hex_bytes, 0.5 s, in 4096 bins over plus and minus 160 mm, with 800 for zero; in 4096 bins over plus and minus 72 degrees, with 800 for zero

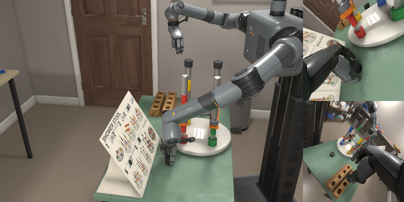R 140 579 1756, -1 100 0, 15 0 -99, 49, tips 16 14 123, 27 79 124, 6 80 125, -13 40 66. L 62 883 1145, 1 100 -1, 16 -1 -99, 58, tips 16 -9 124, 27 -84 125, 6 -84 124, -13 -41 67. Base. Camera 916, -1 46 89, 100 3 0

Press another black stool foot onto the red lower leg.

8008008008008008007C38008008008008008008008008008008008007FF80186C8008008007AA7FF7A2800806843800800842800800800800800800800
